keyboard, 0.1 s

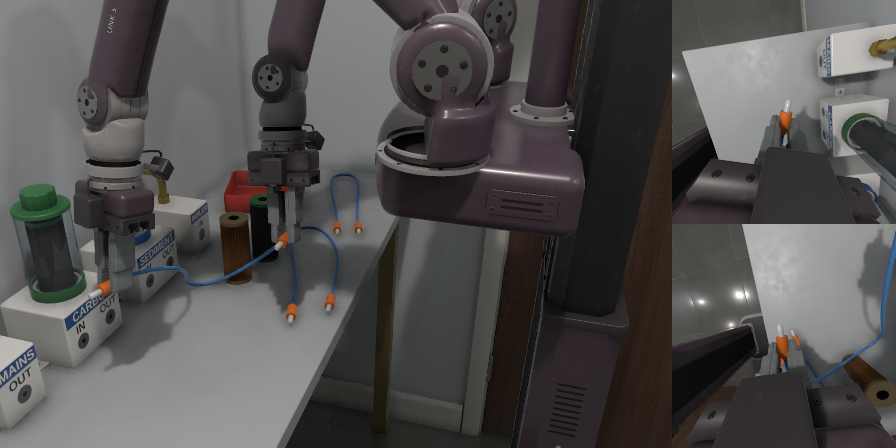R -72 417 818, 3 96 -27, -95 11 30, 14. L -280 413 681, -8 98 -17, -81 3 58, 14. Base. Camera 1382, 0 44 90, 100 0 0

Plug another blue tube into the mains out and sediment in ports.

R> a10 r11 w8 e9 x14 L> d6 r13 w1 e7 x14
